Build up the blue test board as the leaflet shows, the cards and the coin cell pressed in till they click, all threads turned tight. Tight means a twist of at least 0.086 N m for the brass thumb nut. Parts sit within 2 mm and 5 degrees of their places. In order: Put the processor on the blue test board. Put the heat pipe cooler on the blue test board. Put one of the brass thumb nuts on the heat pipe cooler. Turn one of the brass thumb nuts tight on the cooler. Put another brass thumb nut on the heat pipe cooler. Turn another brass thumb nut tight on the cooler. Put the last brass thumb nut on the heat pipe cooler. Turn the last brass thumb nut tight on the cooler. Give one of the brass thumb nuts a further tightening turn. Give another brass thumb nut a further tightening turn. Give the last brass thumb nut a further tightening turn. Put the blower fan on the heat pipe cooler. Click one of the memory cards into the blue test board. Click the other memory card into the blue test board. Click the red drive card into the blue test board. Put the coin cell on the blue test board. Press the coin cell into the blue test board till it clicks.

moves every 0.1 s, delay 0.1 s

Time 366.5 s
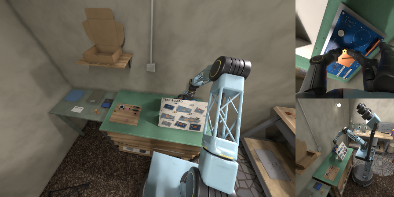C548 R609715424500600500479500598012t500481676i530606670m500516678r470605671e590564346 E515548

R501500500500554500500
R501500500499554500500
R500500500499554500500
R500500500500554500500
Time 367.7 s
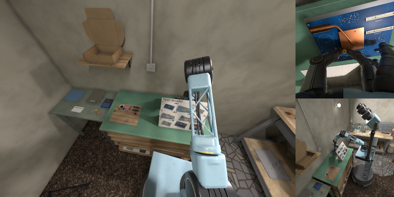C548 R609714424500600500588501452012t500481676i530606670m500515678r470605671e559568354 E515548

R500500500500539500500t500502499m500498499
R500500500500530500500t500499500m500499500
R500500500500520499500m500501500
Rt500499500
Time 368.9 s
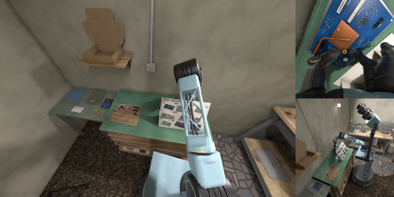C548 R609714424500600500543500410022t500476676i530612667m500521678r470611667e551572355 E515548

R500496500500458500500i500508494r500507494
R501497500500452500500r500504496
R500498501500449500500r500503498
R500499500500448500500i500501499
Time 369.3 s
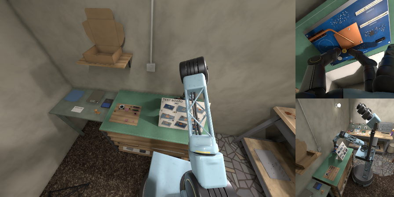C548 R609713424500600500583500444023t500476676i530624658m500521678r470623658e557568354 E515548

R500500500500448501500
R500499500500448501500
R501500500501447500500i500502498
R500500501501446500500
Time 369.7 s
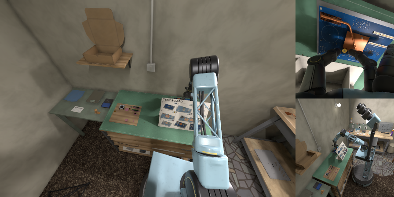C548 R609713424500600500599500514023t500476676i530623659m500522678r470625657e567565351 E515548

R500500500500446500500e523496494
R500499500500447501500
R500500500500447501500
R500500500500445500500
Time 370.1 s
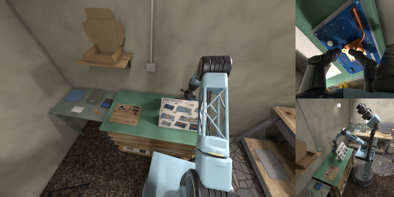C548 R609713424500600500562500578023t500476676i530623659m500522678r470625657e577563349 E515548

R500500500500444500500
R499500500500444500500
R500500500500444501500
R500500499500444501500
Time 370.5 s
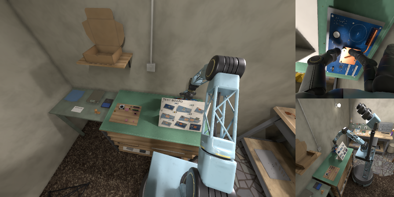C548 R608713425501600500479500598023t500476676i530623659m500522678r470625657e590563345 E515548

R500500499500444501500
R500500499501445500500
R500500500501446500500
R500500500501447500500
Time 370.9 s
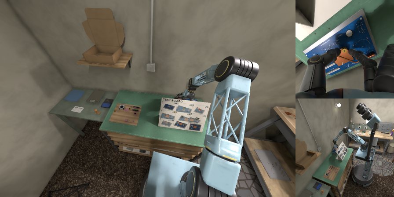C548 R608713424500600500422500562023t500476676i530623659m500522678r470625657e598564343 E515548

R500500500500447501500
R500500499500447501500
R500500500500447500500
R500500500501448500500
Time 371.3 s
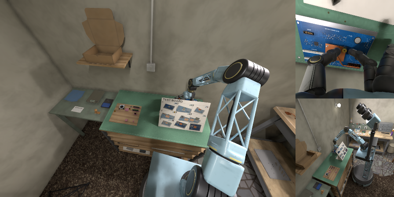C548 R608713424500600500400500492023t500476676i530623659m500522678r470625657e609566339 E515548

R500500500501448500500
R501502499500449500500
R500503499500449500500t500501500i500502498m500499500
R499503500500455501500t500504500m500495500
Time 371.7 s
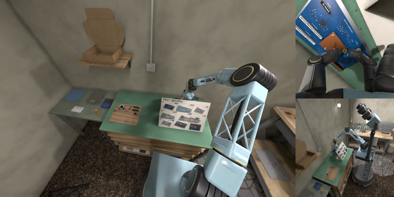C548 R608714424500600500432500427023t500476676i530623659m500522678r470625657e618570337 E515548

R500504500500464501500t500505500m500494500
R501503500501478500500t500505500m500494500
R500502500501490500500t500505500m500496500
R500500500t500501500m500497499
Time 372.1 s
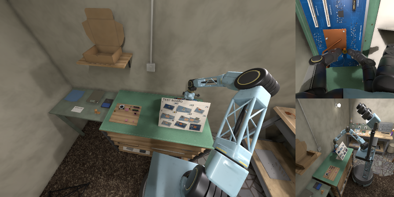C548 R608715424500600500477500403014t500480676i530622660m500517679r470625657e624575335 E515548

Rt500503499i500499500m500493497r500497503
Rt500503498i500497503r500493506
R500500500500505500500t500504498i500496503m500492497r500493506
R500499500500517500500i500497502r500494505
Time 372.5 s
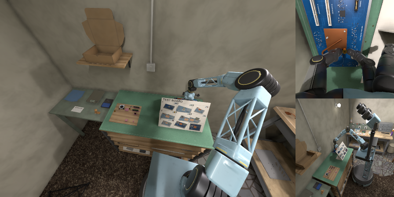C548 R608715424500600500479500402012t500481676i530618663m500516678r470622660e624575335 E515548

R500499500499531500500i500497502r500494504
R499499500499542500500i500494504r500496503
R499499500500548500500i500494504r500496503
R500499500500551500500i500494504r500495503
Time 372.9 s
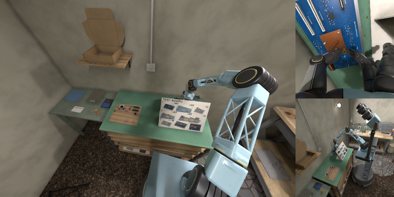C548 R608715424500600500445500417012t500481675i530614666m500516678r470614666e620572336 E515548

R500499500499552500500i500495503r500497502
R500499501499553500500t500504499i500496502r500498501
R500499501499553499500i500497502r500497502
R500499500499554499500
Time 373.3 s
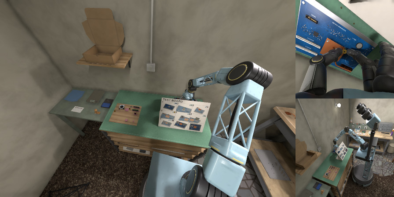C548 R608715424499600500403500475012t500481676i530607670m500516678r470610668e611568339 E515548

R500500501500554500500
R500500500500554500500
R500500500500554500500
R500500500499554500500
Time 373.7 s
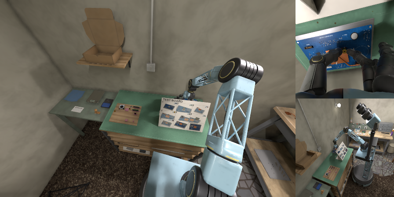C548 R608715424500600500413500548011t500481676i530606671m500515678r470607670e601565342 E515548

R500499500499554500500
R501499500499554500500
R500500500500554499500
R500500500500553499500
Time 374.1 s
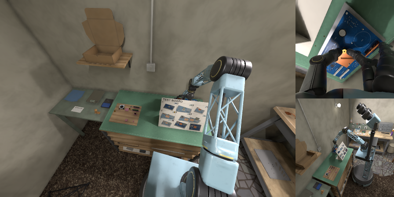C548 R608715424500600500470500596011t500481676i530606671m500515678r470607670e591564345 E515548

R500500500500553500500
R501500500499554500500
R501500500499554500500
R500500500500554500500
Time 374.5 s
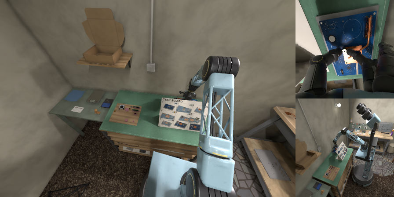C548 R609715424500600500544500590011t500481676i530606671m500515678r470607670e580564348 E515548

R500499500500554500500
R500499500500554499500
R500500500499554499500
R500500499500554500500
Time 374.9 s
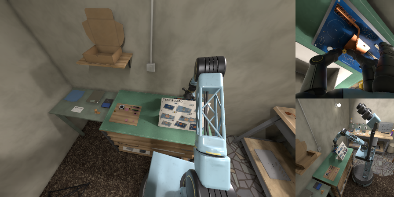C548 R609714424500600500594500534011t500481676i530606671m500515678r470607670e570565351 E515548

R500500499500553500500
R500500500500553500500
R500500500499552499500e472512507
R500500500499548500500
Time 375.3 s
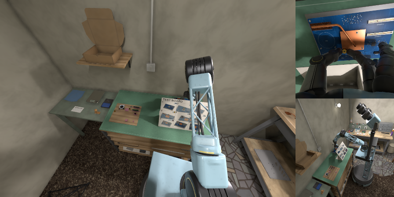C548 R609714424500600500592501461011t500481676i530606671m500515678r470607670e561568353 E515548

R500500500500542500500m500495499
R500500500500534500500t500501500m500498500
R500500500500525499500t500499500m500499500
R500501500500514499500m500500499
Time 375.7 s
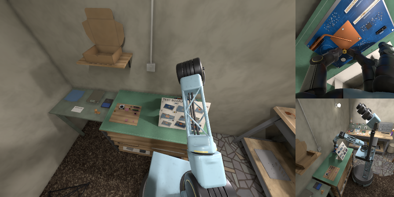C548 R609714424499600500553501415012t500481676i530606671m500516679r470607670e552572355 E515548

Rt500498500m500500499
Rm500500499
Rt500497500m500502500
Rt500496500m500504500
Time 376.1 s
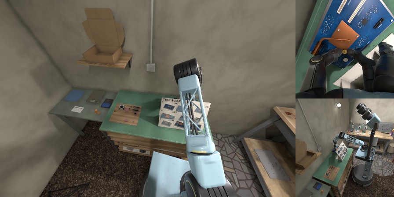C548 R609714424500600500542500409015t500479676i530606671m500518678r470607670e551572355 E515548

Rt500497500
Ri500507495m500503500r500507496
R497499500t500499500i500513491m500502500r500512492
R491497500500497500500t500498500i500514490m500503500r500512491
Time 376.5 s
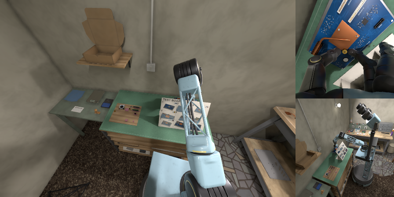C548 R609714424500600500542500409022t500476676i530609669m500521678r470611668e551572355 E515548

R483496500500494500500i500511492m500502500r500508493
R475496501500491500500i500507494r500507494
R466497502499487500500
R454496503499482500500r500503497
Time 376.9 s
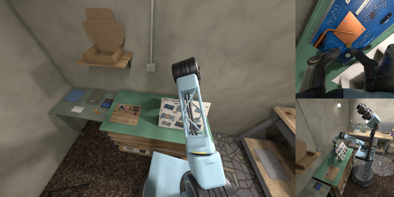C548 R601713424500600500550500414026t500474676i530622659m500524678r470623659e548570354 E515548

R446496504500479500500i500505496e473491492
R442497505500478500500i500503497
R443499505500477500500i500503497r500501499
R444499505500477500500
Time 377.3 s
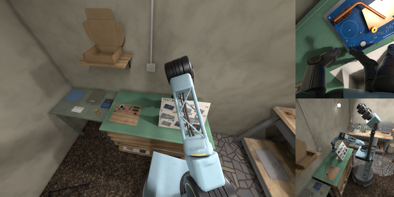C548 R580712427501600500573500432026t500474676i530623658m500524678r470624657e538567351 E515548

R444498505500476501500
R442498506500476501500
R443499507500476500500
R444499507500475500500
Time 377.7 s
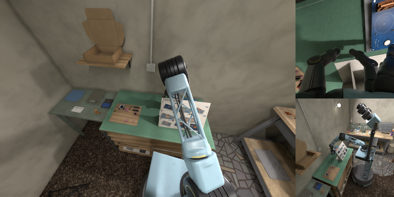C548 R557712429500600500592500460026t500474676i530624657m500524678r470624657e529566348 E515548

R444499506500474500500
R445499506500474501500
R443500505500474501500
R444500505500474501500
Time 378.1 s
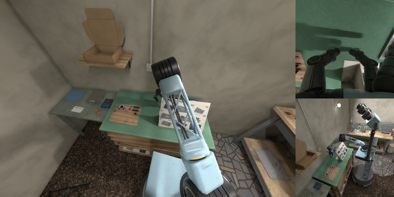C548 R534711432500600500600500496026t500474676i530624657m500524678r470625657e522566346 E515548

R444500504500473500500
R444500504500472500500
R444500503500471501500
R444501501500471501500
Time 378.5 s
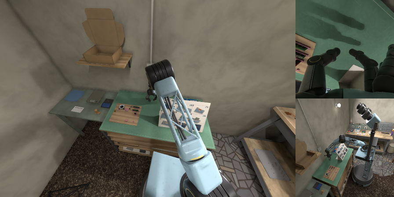C548 R512712434501600500594499534026t500474676i530624657m500524678r470625657e515569345 E515548

R445501499501470501500
R444501497501469501500
R445501496500468501500e482510496
R447502493500467500500e482510496
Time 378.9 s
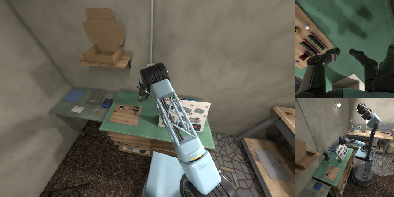C548 R489712434500600500571500570026t500474676i530624657m500524678r470625657e509572344 E515548

R447503489500465500500
R448502486500464501500
R452503482500463501500
R455505476500461501500
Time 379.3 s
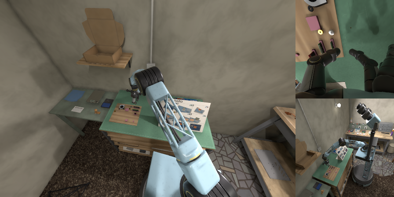C548 R468713430500600500529500596026t500474676i530624657m500524678r470625657e502576343 E515548

R462506473500463500500
R473506475500469500500
R482506479500476501500
R489506483500482501500
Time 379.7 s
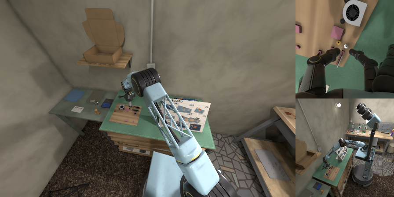C548 R454716420501600500481500598026t500474676i530624657m500524678r470625657e499576341 E515548

R494506487500488501500
R497506492500493500500
R498505496500496500500
hold
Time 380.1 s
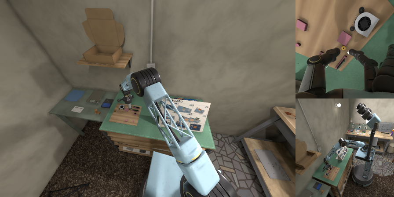C548 R451718415500600500466500594026t500474676i530624657m500524678r470625657e498575340 E515548

hold
hold
R501500499
hold
hold
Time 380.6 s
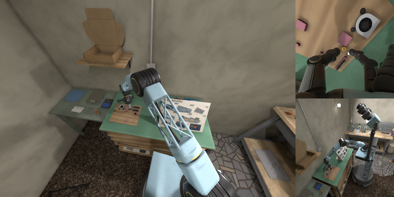C548 R451719415500600500465500594026t500474676i530624657m500524678r470625657e498575340 E515548

hold
R501502500
R501505499
R501508499
R501510499
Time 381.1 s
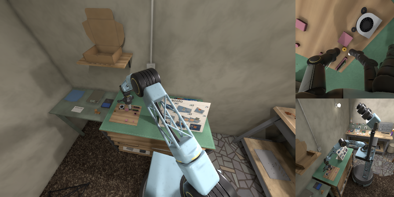C548 R451720415500600500465500594026t500474676i530624657m500524678r470625657e498576341 E515548

R500509499
R500508499
R500505500
R501503500
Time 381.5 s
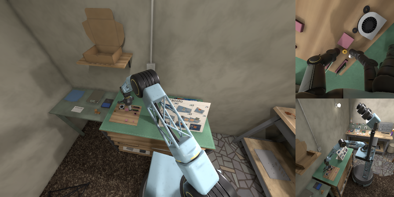C548 R451724415500600500465500594026t500474676i530624657m500524678r470625657e497578341 E515548

Rt500502500m500498500
Rt500505500m500495500
hold
Rt500506500m500495500
Rt500506500m500495500
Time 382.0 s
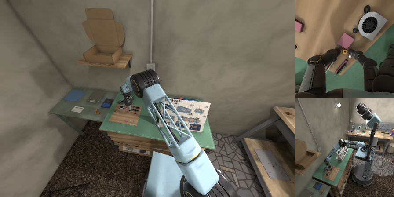C548 R451724415500600500465500594020t500476676i530624657m500520678r470625657e497578342 E515548

Rt500506500m500495500
Rt500502499m500499499
Rt500504498i500498502m500495497r500497503
Rt500504498i500493506m500494497r500494505
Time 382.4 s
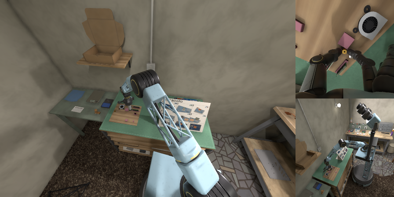C548 R451723415500600500465500594014t500480676i530624657m500517679r470625657e497578342 E515548

Rr500493506
Ri500492506m500495499r500492506
Ri500492506r500492506
R500499500i500492506r500492506
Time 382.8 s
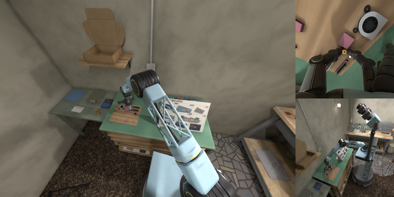C548 R451724415500600500465500594012t500480676i530617663m500516677r470617663e497578342 E515548

R500497501i500493505r500492505
R500495501
R500492500i500498501r500496503
R500490499
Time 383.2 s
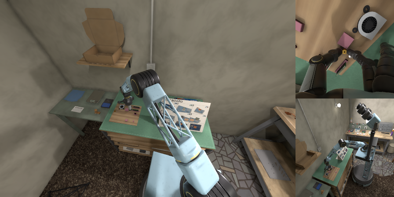C548 R451723415500600500465500594012t500481676i530609669m500516678r470607670e498578341 E515548

R500489499i500499500r500498501
R501490500i500498501r500499500
R501493500
hold
